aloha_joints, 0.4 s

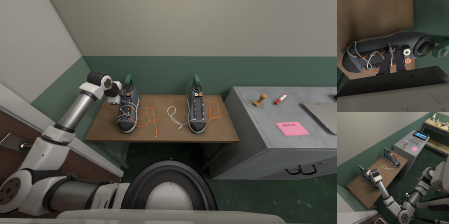R joints -90 81 77 111 102 81 -110, 712 269 142, 44 -1 -90, 90 1 44, 15. Torso joints 617. Base. Camera 247 1 603, 63 1 -77, 1 -100 0
[-1.569, 1.416, 1.341, 1.941, 1.772, 1.408, -1.914, 0.13, 0.617, 0.000, 0.000, 0.000]

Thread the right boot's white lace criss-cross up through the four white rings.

[-1.587, 1.432, 1.313, 1.949, 1.740, 1.428, -1.904, 0.13, 0.617, 0.000, 0.000, 0.000]
